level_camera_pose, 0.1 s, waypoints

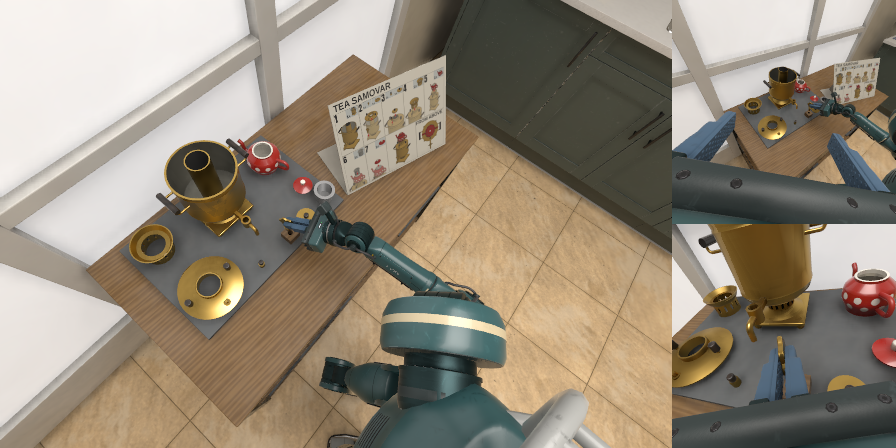R -58 854 378, -85 41 34, 37 0 93, 5. L -162 399 -142, -15 48 87, 99 12 10, 110. Base. Camera 971, 7 91 41, 100 -8 0
R485713345415541534537500593005 L459600215485548587599512510110 B500500500

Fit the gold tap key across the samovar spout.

R483708343411541520522500598000
